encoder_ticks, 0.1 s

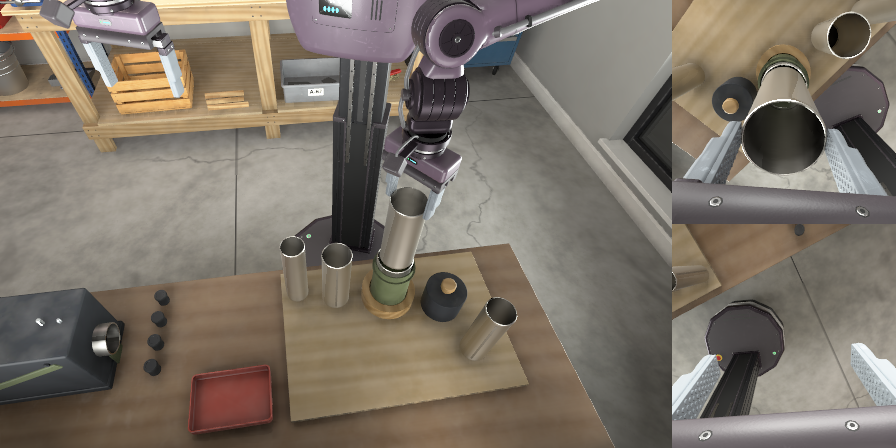R joints -15 134 29 119 -73 40 142, 406 -293 497, 0 0 -100, 0 -100 0, 110. L joints 119 41 -120 117 -71 15 133, 426 167 356, 0 0 -100, -50 -87 0, 69. Torso joints 891. Base. Camera 901 136 860, -61 -13 -78, -22 97 2
1880,3568,2377,3397,1212,2500,3660,110,3405,2515,687,3381,1235,2217,3560,69,891,0,0,2048

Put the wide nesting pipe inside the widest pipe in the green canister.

1879,3568,2377,3397,1212,2500,3660,110,3387,2510,682,3376,1246,2199,3561,59,891,0,0,2048
